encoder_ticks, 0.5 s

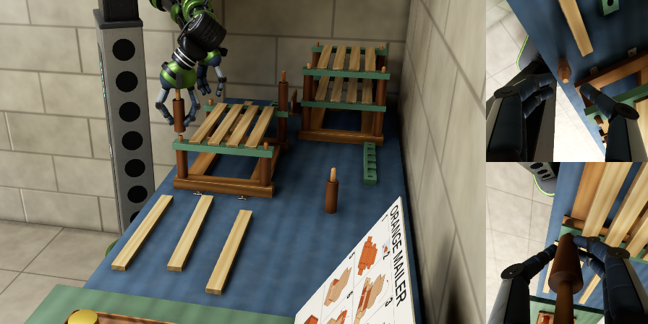R joints 98 -34 122 -42 -89 -88, -20 -370 194, -3 1 -100, 99 -16 -3, 20, tips 0 -20 144, 12 17 146, -12 17 146. L joints -76 -32 112 -17 -37 -156, 162 -16 146, 4 -8 -100, 48 -88 8, 39, tips 0 29 145, 12 -28 146, -12 -27 146. Torso joints 816. Base. Camera -268 -1667 688, 28 86 -43, 95 -31 0
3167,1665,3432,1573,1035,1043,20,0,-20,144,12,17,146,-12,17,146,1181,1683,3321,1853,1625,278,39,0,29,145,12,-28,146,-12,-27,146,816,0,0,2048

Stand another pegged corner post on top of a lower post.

3170,1664,3423,1570,1044,1049,6,0,0,137,12,-1,139,-12,0,140,1183,1684,3319,1854,1627,275,39,0,28,145,12,-28,146,-12,-27,146,816,0,0,2048
